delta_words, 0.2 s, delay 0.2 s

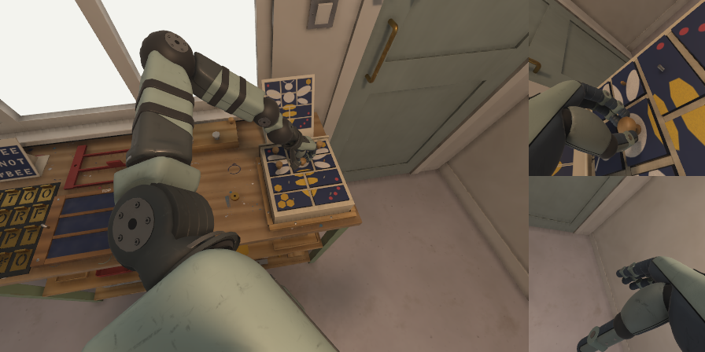R 519 356 -71, 0 100 0, 73 0 69, 81, tips 13 -10 103, 18 89 104, 3 90 105, -11 90 102. L 130 611 438, -1 100 0, -88 -1 -47, 15, tips 13 -25 104, 20 -52 105, 5 -53 105, -9 -36 47. Base. Head 47 58. Camera 715, 0 85 52, 100 0 0

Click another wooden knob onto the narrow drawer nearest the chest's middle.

R right 0 tipaway 0 L down 7 near 1 close 15t501484495i498509497m500506498r500500500 B500500500 E500500
